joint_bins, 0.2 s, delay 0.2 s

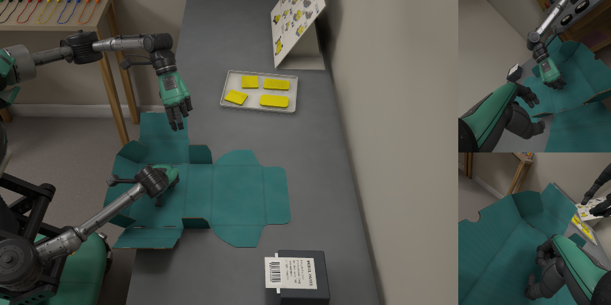R joints 82 26 -73 75 101 -66 -49, 557 3 0, -1 5 -100, 1 100 5, 8, tips 16 17 107, 20 35 72, 6 44 74, -10 40 66, -21 39 59. L joints 87 45 -57 84 98 -75 -39, 597 147 148, 13 -6 -99, -31 95 -9, 36, tips 15 -20 125, 23 -71 126, 6 -71 125, -10 -40 66, -21 -39 60. Torso joints 200. Base. Camera 786 -731 973, -3 68 -73, 100 3 -1

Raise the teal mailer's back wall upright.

128 128 128 128 128 128 128 24 128 128 128 128 128 128 128 128 128 128 128 128 128 128 128 134 107 126 95 129 119 96 63 128 127 129 128 128 128 129 127 128 128 128 128 129 128 128 128 128 128 128
